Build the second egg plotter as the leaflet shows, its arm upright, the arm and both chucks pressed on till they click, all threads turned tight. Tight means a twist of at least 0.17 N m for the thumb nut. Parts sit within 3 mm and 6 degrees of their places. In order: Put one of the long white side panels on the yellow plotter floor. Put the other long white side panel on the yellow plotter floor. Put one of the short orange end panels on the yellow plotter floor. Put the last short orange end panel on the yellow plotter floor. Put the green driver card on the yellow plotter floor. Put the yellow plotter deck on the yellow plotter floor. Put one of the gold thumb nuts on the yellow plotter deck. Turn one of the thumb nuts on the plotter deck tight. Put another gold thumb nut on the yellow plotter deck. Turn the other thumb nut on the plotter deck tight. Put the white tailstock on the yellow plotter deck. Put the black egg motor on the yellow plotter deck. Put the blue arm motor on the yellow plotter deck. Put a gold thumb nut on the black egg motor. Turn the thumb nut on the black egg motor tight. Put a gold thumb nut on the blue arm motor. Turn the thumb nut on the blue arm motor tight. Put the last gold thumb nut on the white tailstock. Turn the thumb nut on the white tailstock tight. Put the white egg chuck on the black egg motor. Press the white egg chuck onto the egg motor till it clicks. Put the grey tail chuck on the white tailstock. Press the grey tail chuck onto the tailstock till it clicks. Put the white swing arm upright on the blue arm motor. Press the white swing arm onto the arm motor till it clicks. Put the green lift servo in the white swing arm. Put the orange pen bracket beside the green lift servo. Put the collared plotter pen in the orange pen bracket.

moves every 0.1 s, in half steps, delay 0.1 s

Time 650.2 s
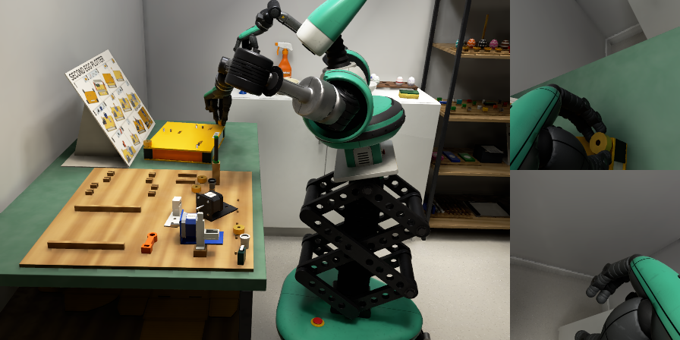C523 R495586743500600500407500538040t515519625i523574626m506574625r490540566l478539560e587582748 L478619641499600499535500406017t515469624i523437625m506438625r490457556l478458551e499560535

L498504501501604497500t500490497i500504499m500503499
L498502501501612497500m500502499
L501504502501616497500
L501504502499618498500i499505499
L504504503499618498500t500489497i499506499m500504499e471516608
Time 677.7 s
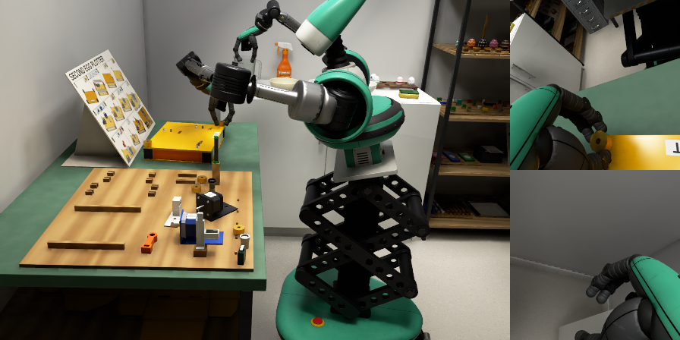C523 R495586743501600500407500538040t515519625i523574626m506574625r490540566l478539560e587582748 L477620641500600500408500460015t516468624i524437625m506439624r490457556l478458551e488571560

L511496503500524500500
L513496502500546500500
L513496502500558500500e496502552
L511496503500556500500e499498550
L508496502500538500500
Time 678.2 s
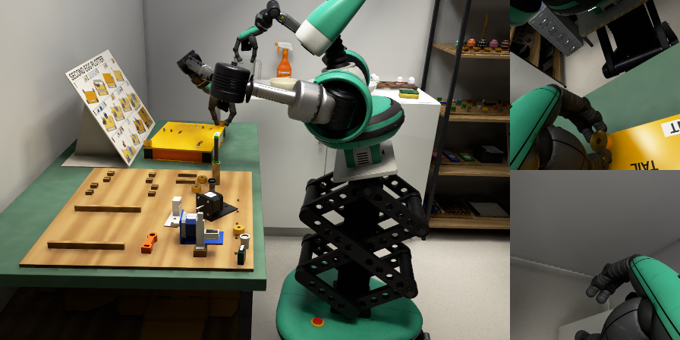C523 R495586743501600500407501538040t515519625i523574626m506574625r490540566l478539560e587582748 L478620641499600501401499488015t516468624i524437625m506440624r490457556l478458551e487572566

L508496502t499471488m500507497
Lt499470487
hold
hold
L511498499499532498500t499485495i499507498m499504498
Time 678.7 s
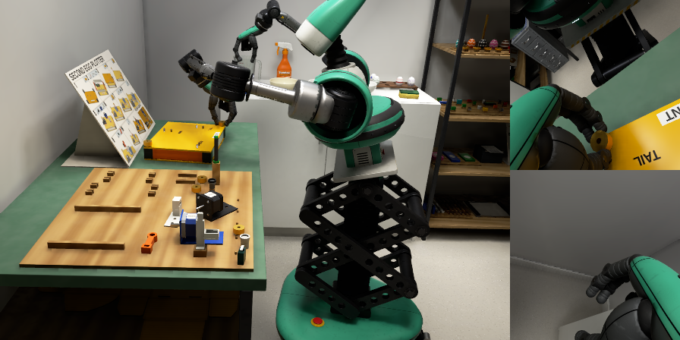C523 R495586743501600500407500538040t515519625i523574626m506574625r490540566l478539560e587582748 L478620641499600501400499499015t516468624i524437625m507440624r490457556l478458551e488572570

L512498498499564498500t501500500i499500500m500501500e504500546
L511498499498580501500t501500500i500499500m500499500e506496558
L509498500498568501500t499499500e506496546
L506498499500504500500t498498499i500499500m500498500e499500503
L503500501500430500500t498498499i500498500m500498500e494502451
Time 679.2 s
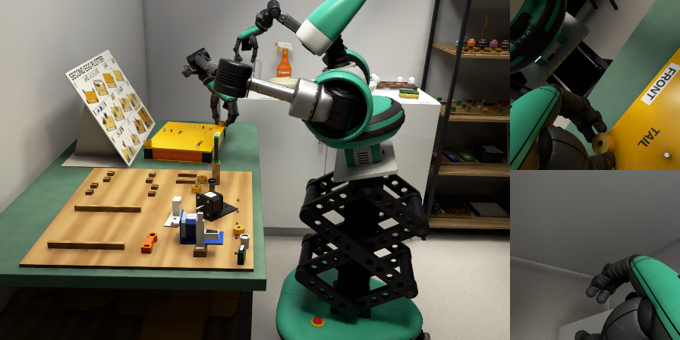C523 R495586743500600500407500538040t515519625i523574626m506574625r490540566l478539560e587582748 L479620641500600501410499544021t519473625i524436625m507439624r490457556l478458551e488571578

L500500500500386500500t497499499i500497500m500496500
L502498499500376500500t498499499i500499500e501492395
L502498499502374499500t500499499
L501498497502372499500t500497499i499502500m500501501r500503510l501503509e523476381
L501498497502372499500t502495499i499500500m500499500
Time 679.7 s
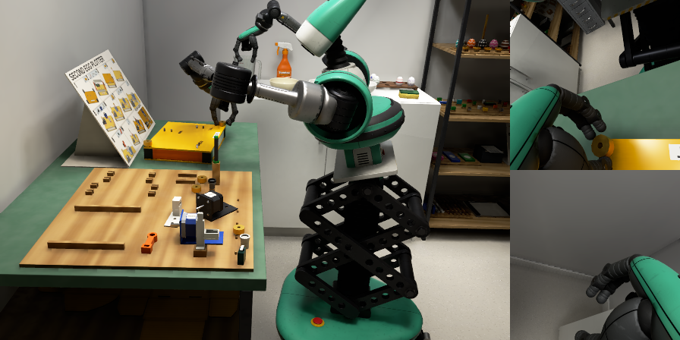C523 R495586743501600500407500538040t515519625i523574626m506574625r490540566l478539560e587583749 L479620642499600500413499452026t514476624i524434625m507435624r490457556l478458551e488571560

Re500498500 L502496499504382498500t502490499i499502500m500502500r500502507l501502506e541456406
L503498501504422498500t502485497i499504499m499504498r500499499l500499499
L503498501502464499500t503481495i499506498m499506497r500500497l501500497
L504500503m500505498r500500497l501499497
L505498504503508501500t503483495i500504499m500505499r500500497l501499498
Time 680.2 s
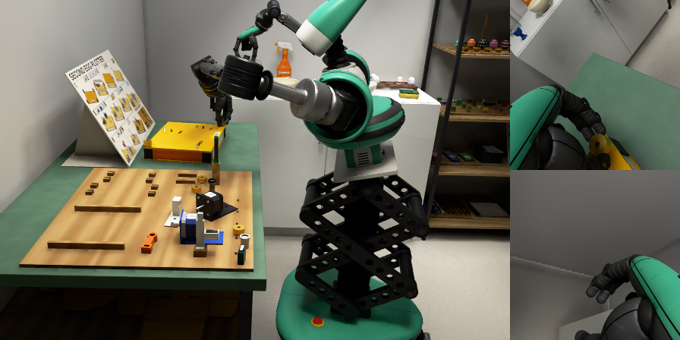C523 R495586743501600500407500538040t515519625i523574626m506574625r490540566l478539560e587582748 L478620641500600500463500407018t513471624i523438624m506438623r490460562l479461556e495563542

L506498503500546500500l500499498
L506500503500586500500t503483495r500499497l500500498e467534562
L505500504500610500500m500505498l500500498
L507500505500616500500t500483495r500499497l500499498e470526602
L508500502499618498500t498483495m500502499l500499498e480518608
